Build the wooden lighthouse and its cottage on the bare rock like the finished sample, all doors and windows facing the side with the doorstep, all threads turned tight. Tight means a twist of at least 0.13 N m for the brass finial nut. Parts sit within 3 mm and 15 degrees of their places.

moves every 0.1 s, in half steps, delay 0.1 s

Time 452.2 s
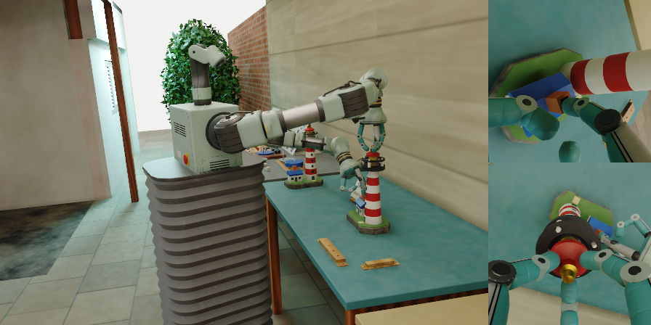C514 R615585611500600500501500600024t500480647i518510647m482510646e579535552 L613634635526566429522425438009t500500647i516490608m484491609e529581683

Lt499490494
Lt499490495
Lt499490495
Rt500505500i495497500m504498501 Lt499490495
Lt499490494
Rt500505500i495497499m504498500 Lt499490494
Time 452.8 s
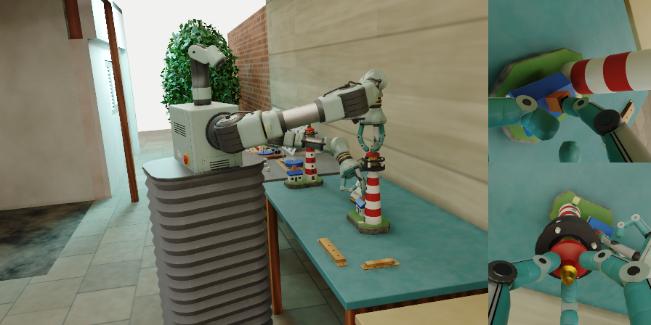C514 R615585612500600500501500600018t500483647i515508647m485509647e580535552 L613634636526566429522425438009t500500647i516490608m484491609e529581683

Rt500505500i494497500m505497500 Lt499490494
Rt500500499i495497500m501499500 Lt499490494
Rt500503499i497498499m504498499 Lt499490494
Rt500511494i487492491m515492491 Lt499490494
R500500500t500518491i480489485m522488485 Lt499490494
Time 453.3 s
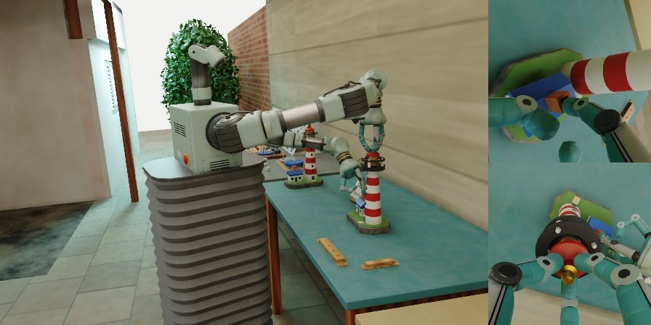C514 R615585612500600500501500600013t500485647i511506647m487508647e580535552 L613634636526566429522425438009t500500647i516490608m484491609e529581683

R500498500500506500500 Lt499490494
R500498500500522500500i482489487m519488487 Lt499490494
R498498501500538500500i482489488 Lt499490494
R498498501500550500500m517487488 Lt499490494
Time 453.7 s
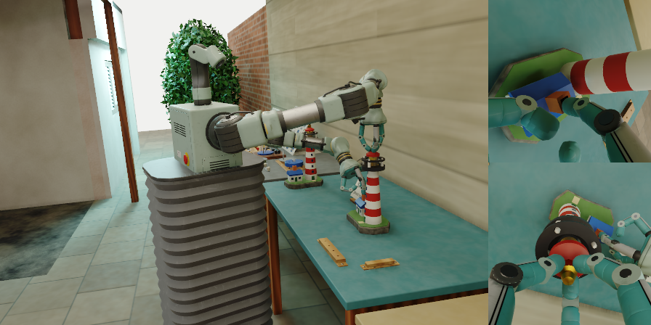C514 R616585612500600500508500600011t500486646i511506646m489509646e580535552 L613634635526566429522425438009t500500647i516490608m484491609e529581683

R498498501500552500500t500517491i480490486m518485487 Lt499490494
R498498501500554500500t500519489i477489484m520483485 Lt499490494
R498498501500552500500t500521488i474489482m522480482 Lt499490495
R498498501499554498500t500522487i473489481m522479481 Lt499490495
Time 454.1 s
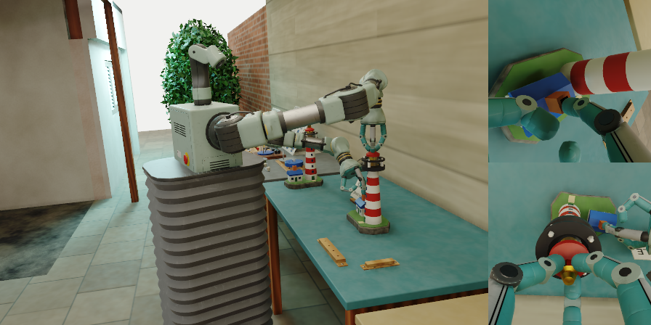C514 R616585612500600500538500592011t500486646i512504646m490510646e580537552 L613634635526566429522425438009t500500647i516490608m484491609e529581683

R499498498499552498500t500518490i478493486m517480485 Lt499490494
R499498498500552500500t500516492i480496489m514480488 Lt499490494
R499498498500546500500t500516491i479497488m514478486 Lt499490494
R499498498500530500500t500518490i475496486m517476484 Lt499490494
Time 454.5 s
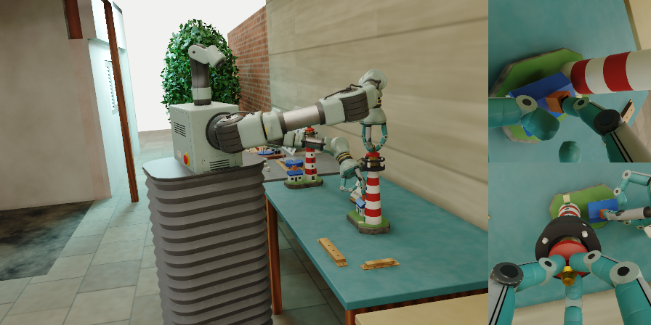C514 R615585612501600500568500574010t500487646i512501645m490511646e580538552 L613634636526566429522425438009t500500647i516490608m484491609e529581683

Rt500520488i473496483m519475481 Lt499490494
Rt500521488i471496482m520474480 Lt499490494
Rm519473480 Lt499490494
Ri471497482m519472480 Lt499490494
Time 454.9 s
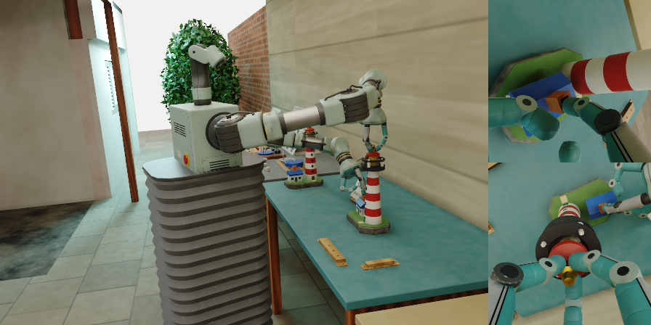C514 R615585612501600500572500570010t500487646i512501645m490511646e580538552 L613634636526566429522425438009t500500647i516490608m484491609e529581683

Rt500513493i483494490m515484488 Lt499490494
Rt500502499i497500499m502497499 Lt499490494
Rt500499500i501501500m499501500 Lt499490494
Rt500498500i502502500m497501500 Lt499490494
Rt500497500i502502500m496501500 Lt499490494
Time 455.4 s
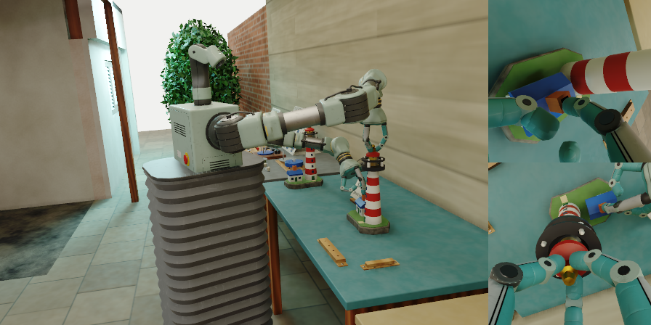C514 R615585611501600500572500570015t500485646i514502646m489512646e580538551 L613634635526566429522425438009t500500647i516490608m484491609e529581683

Rt500496500i502502500 Lt499490494
Rt500498500i501502499 Lt499490494
Ri501501499 Lt499490494
Lt499490494
Ri501502501 Lt499490494
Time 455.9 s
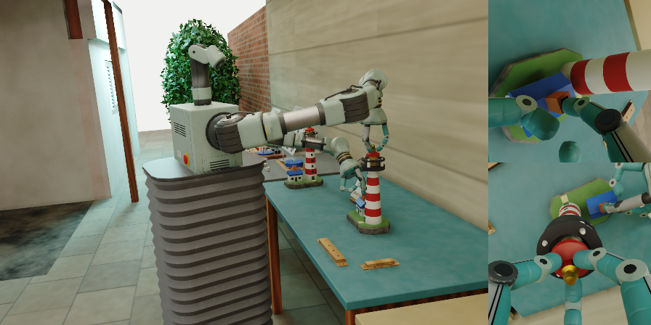C514 R616585611501600500572500570020t500482646i517504645m486513646e580538552 L613634635526566429522425438009t500500647i516490608m484491609e529581683

Rt500499500i501504501m498498500 Lt499489494
R498498501501500502500t500498500i501505501m497498500 Lt499489494
R500498500m497498500 Lt499489494
Lt499489494
Ri500501500m499499500 Lt499489494
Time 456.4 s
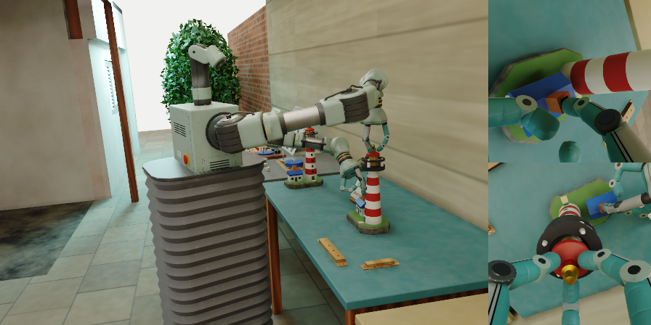C514 R616585611500600500572500570023t500480646i517509646m483510646e580538552 L613634635526566429522425438009t500500647i516490608m484491609e529581683

Lt499489494
Lt499490494
Lt499490494
Lt499490494
Ri500501500 Lt499490494
R496500501498486501500 Lt499490494
R496500501500448500500 Lt499490494
R497498503500412500500 Lt499490494
R499496503500388500500 Lt499490494
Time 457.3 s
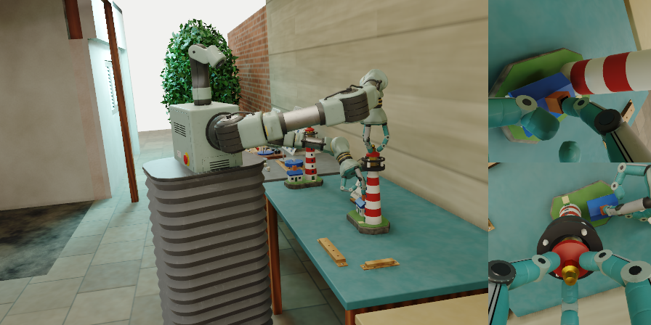C514 R615585611500600500552500585024t500480646i517510646m483510646e580537552 L613634635526566429522425438009t500500647i516490608m484491609e529581683

R498496501500382500500 Lt499490494
R498498501500380500500 Lt499490494
R498498501500380500500 Lt499490494
R498498501500378500500 Lt499489494
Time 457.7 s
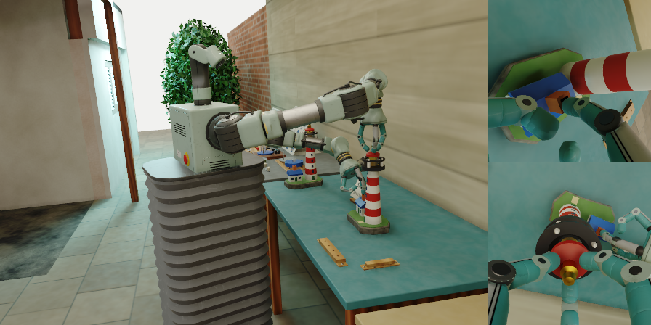C514 R615585611500600499492501600024t500480646i517510646m483510646e579534552 L613634635526566429522425438009t500500647i516490608m484491609e529581683

R498498501501394502500 Lt499489494
R498498501500432500500 Lt499489494
R498500501500470500500 Lt499490494
R499500503 Lt499490494
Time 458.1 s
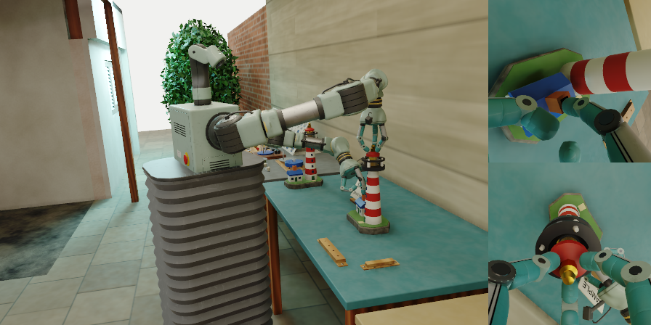C514 R615585611500600499440500580024t500480646i517510646m483510646e579532552 L613634635526566429522425438009t500500647i516490608m484491609e529581683

Lt499490494
Lt499489494
R498498501t500504500i497498500m504498500 Lt499490494
Lt499490494
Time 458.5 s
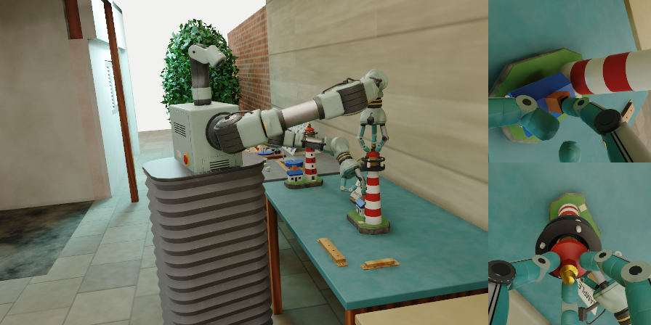C514 R616585612500600499439500579023t500481646i517510646m483510646e579532552 L613634635526566429522425438009t500500647i516490608m484491609e529581683

Rt500504500i496498500m504498500 Lt499490494
Rt500504500i496498500m504497500 Lt499490494
Rt500499500i496498500m504497500 Lt499490494
Ri496498500m500499500 Lt499490494
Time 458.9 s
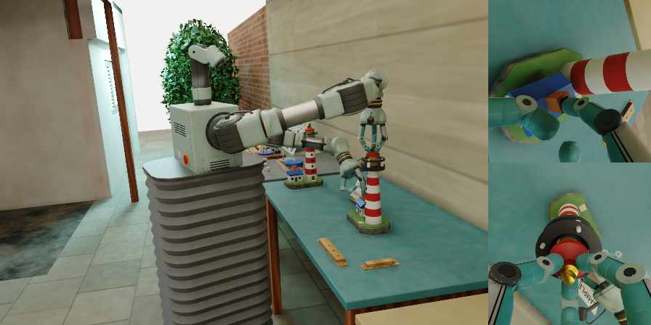C514 R615585612500600499439500580015t500483647i512507647m486508647e579532552 L613634635526566429522425438009t500500647i516490608m484491609e529581683

Rt500504499i497498499m504497498 Lt499490494
Rt500513495i487492492m515491491 Lt499489494
Rt500518491i481489486m521488486 Lt499489494
Ri481489487 Lt499489494
R498498501500506500500t500515492i482489488m519488487 Lt499489494
R498498501500522500500 Lt499489494
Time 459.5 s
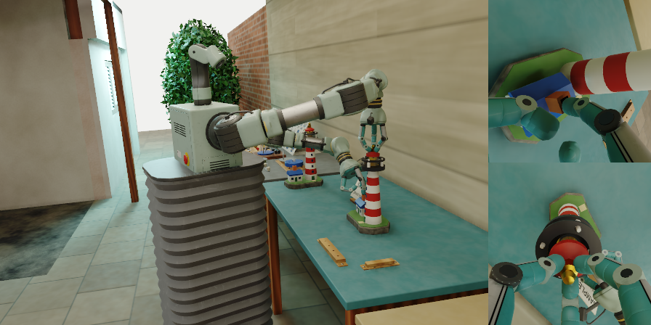C514 R616585612500600499439500580011t500486646i511507646m489508646e579532552 L613634635526566429522425438009t500500647i516490608m484491609e529581683

R498498501500538500500 Lt499490494
R498498501500550500500t500516491i481489487m519486487 Lt499490494
R498498501500554500500t500519490i478489485m521484485 Lt499490494
R497498499500554500500t500521488i475488482m522483482 Lt499490494
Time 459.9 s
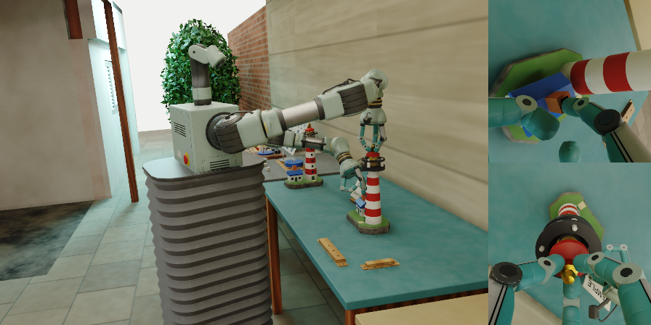C514 R616585612500600500459500591011t500485646i512505646m490509646e579533552 L613634635526566429522425438009t500500647i516490608m484491609e529581683

R497498499500552500500t500522487i473489481m523481481 Lt499490494
R498498501500552500500 Lt499490494
R498498501498552501500t500517490i477494486m517482486 Lt499490494
R498498501498554501500t500515492i479497488m514482488 Lt499490494
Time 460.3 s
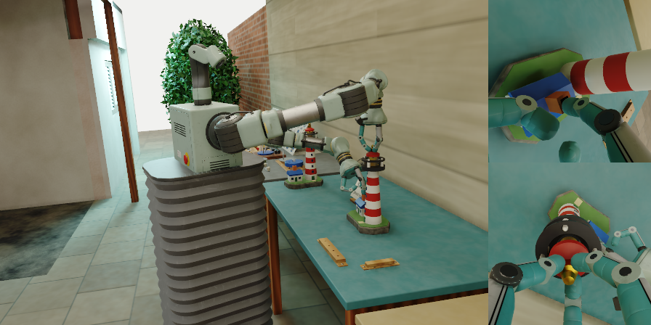C514 R616585611500600500489500599011t500486646i512503645m491511646e579534552 L613634635526566429522425438009t500500647i516490608m484491609e529581683

R498498501498546501500m513481488 Lt499490494
R498498501500530500500t500517491i476497486m515478486 Lt499490494
Rt501519490i473497484m517476484 Lt499490494
Rt501521488i470496481m519474481 Lt499490494
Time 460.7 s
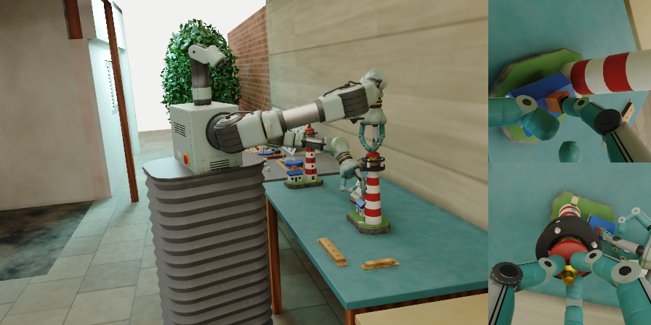C514 R615585611500600500514500599011t500487646i512502645m491511646e580535552 L613634635526566429522425438009t500500647i516490608m484491609e529581683

Rt501521488 Lt499490494
Rt501520488i470497482m518473481 Lt499490494
Rt500513493i482495490m514485489 Lt499490494
Rt500502499i497500499m502497499 Lt499490494
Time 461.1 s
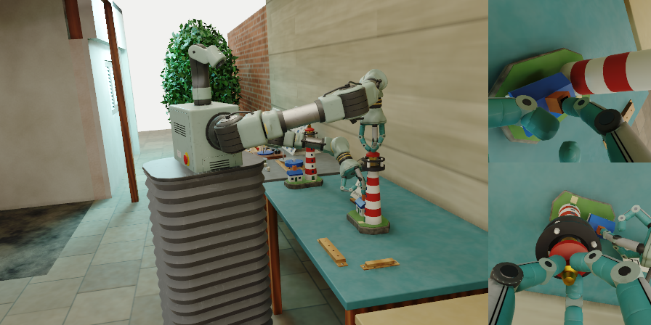C514 R616585611500600500514500599011t500486646i513502646m491512646e580535551 L613634635526566429522425438009t500500647i516490608m484491609e529581683

Rt500499500i501501500m499501500 Lt499489494
Rt500497500i502502500m498501500 Lt499489494
Rt500497500i502502500m497501500 Lt499489494
Rt500497500i502502500m497501500 Lt499490494
Lt499490494
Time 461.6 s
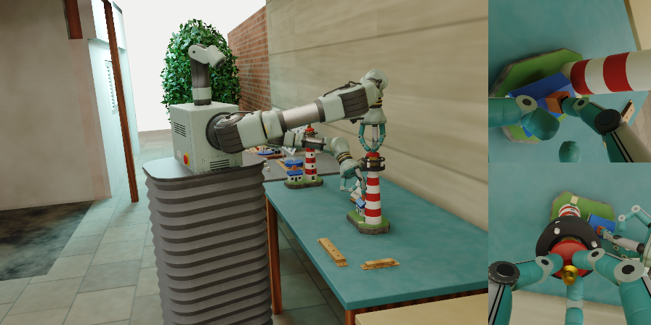C514 R616585611500600500514500599018t500483646i516504646m489513646e580535552 L613634635526566429522425438009t500500647i516490608m484491609e529581683

Ri502503500m497499500 Lt499490494
Rt500499500i501504500m496498500 Lt499489494
Rt500499500i501504500m496497500 Lt499490494
Ri500503501 Lt499490494
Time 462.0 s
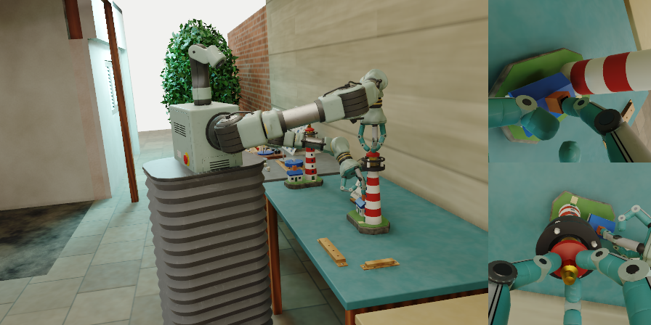C514 R616585611500600500514500599022t500481646i517508646m484511646e580535552 L613634635526566429522425438009t500500647i516490608m484491609e529581683

Rt500499501i500502501 Lt499490494
Lt499490494
Rt500499500i500501500 Lt499489494
R499484503t500493500i506504500m494503501 L493504503t499489494
R499448503t500487500i512507500m488506501 L491472505t499490494
R492416496 L485444518t499490495
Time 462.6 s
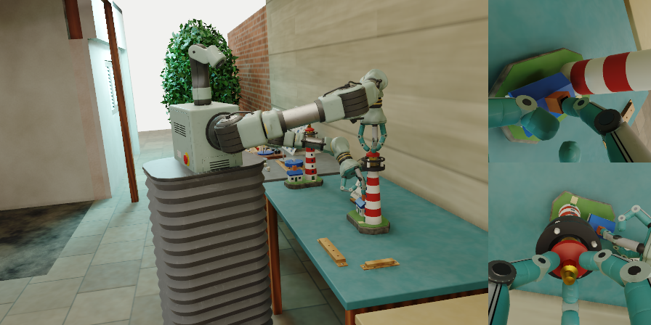C514 R616584611500600500514500599029t500477647i520511647m481512647e579533552 L613634635525566429522425438010t500499646i516490608m484491609e529580684

R472404483i507504500 L476428550t499494497
R443414462 L464434575t500505503
R413440434 L460452588t500509504
R400462420 L465470573t500508504
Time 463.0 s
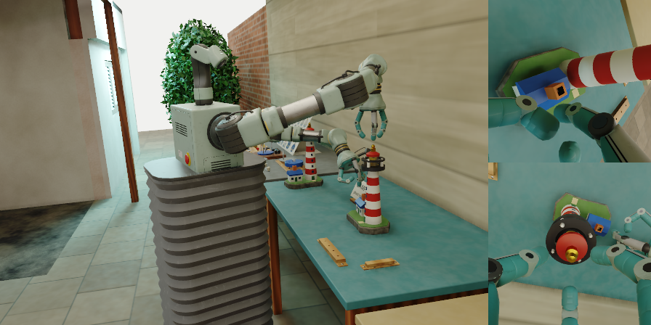C514 R611569608500600500514500599049t500467647i528516647m472517647e576524545 L610624645526567430523426437013t500493643i516490608m484491609e524575699

R404478421 L479484542t500505502
R426486438 Lt500502501
R457492465 L497496503
hold
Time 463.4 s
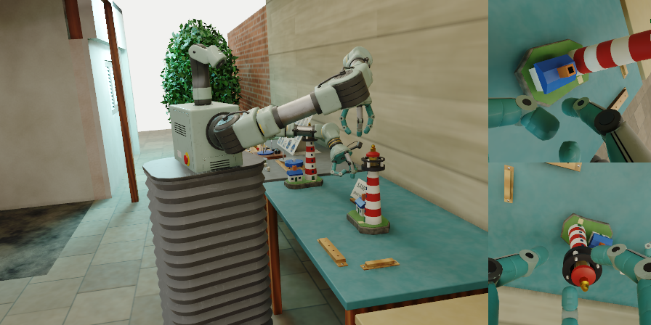C514 R596565595500600500514500599049t500467647i529516647m472517647e572524530 L607622652525567430523426437009t500500646i516490608m484491609e522574702

hold
hold
hold
hold
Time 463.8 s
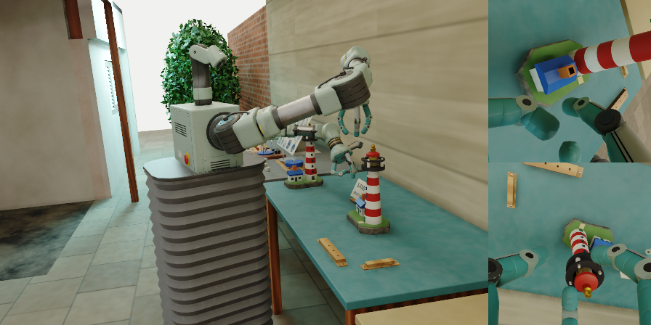C514 R595565594500600500514500599049t500467647i529516647m472517647e572524530 L607622652525567430523426437009t500500646i516490608m484491609e522574702

hold
R495496498 L497498497
hold
hold
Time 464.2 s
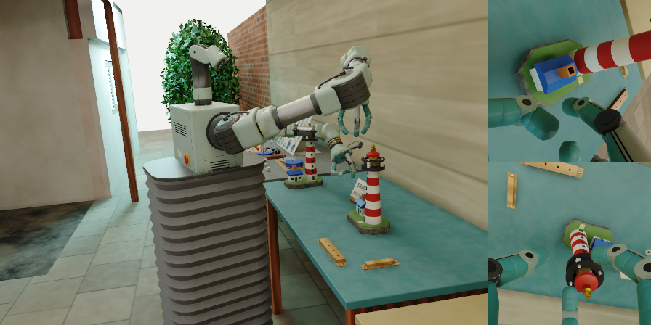C514 R595565594500600500514500599049t500467647i529516647m472517647e572524530 L607622652525567430523426437009t500500646i516490608m484491609e522574702

hold
hold
hold
hold
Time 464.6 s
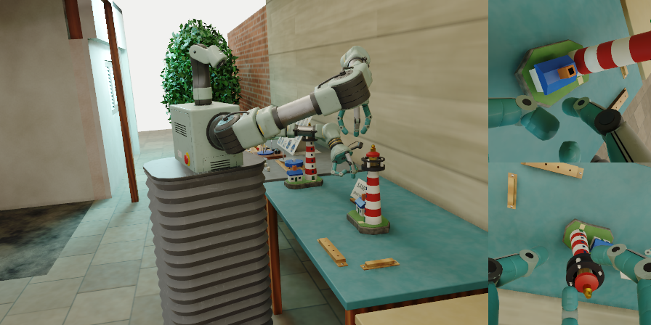C514 R595565594500600500514500599049t500467647i529516647m472517647e572524530 L607622652525567430523426437009t500500646i516490608m484491609e522574702

hold
hold
hold
hold
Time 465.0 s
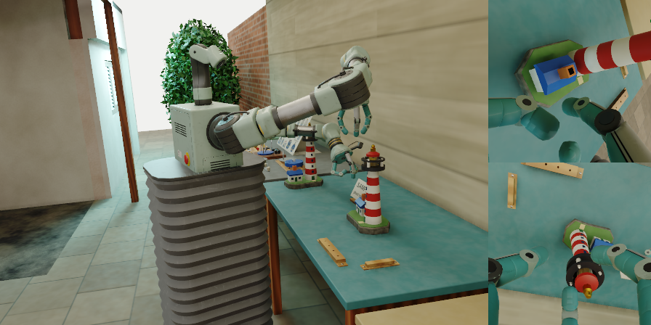C514 R595565594500600500514500599049t500467647i529516647m472517647e572524530 L607622652525567430523426437009t500500646i516490608m484491609e522574702

done
